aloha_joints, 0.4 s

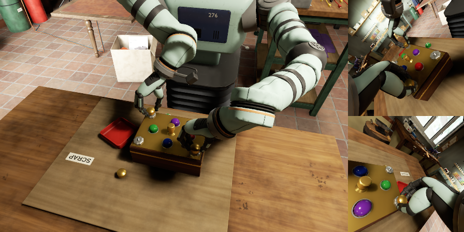R joints 132 34 -114 100 127 -99 168, 506 -76 114, 0 0 -100, 58 -82 0, 17, tips 12 24 104, 21 54 105, 5 54 105. L joints 91 36 -57 52 144 -101 -35, 606 75 114, 0 0 -100, 17 99 0, 17, tips 15 -25 104, 21 -54 105, 5 -55 105. Torso joints 211. Base. Camera 947 119 558, -68 -20 -70, -26 97 -2
[1.588, 0.630, -0.999, 0.907, 2.514, -1.755, -0.610, 0.21, 0.015, -0.025, 0.104, 0.021, -0.054, 0.105, 0.005, -0.055, 0.105, 2.308, 0.598, -1.993, 1.742, 2.211, -1.733, 2.931, 0.21, 0.012, 0.024, 0.104, 0.021, 0.054, 0.105, 0.005, 0.054, 0.105, 0.211, 0.000, 0.000, 0.000]

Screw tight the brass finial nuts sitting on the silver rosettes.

[1.584, 0.638, -1.001, 0.929, 2.492, -1.721, -0.586, 0.03, 0.013, -0.031, 0.102, 0.020, -0.051, 0.104, 0.005, -0.052, 0.104, 2.301, 0.613, -1.982, 1.762, 2.176, -1.722, 2.903, 0.03, 0.014, 0.030, 0.103, 0.020, 0.051, 0.104, 0.005, 0.051, 0.104, 0.211, 0.000, 0.000, 0.000]
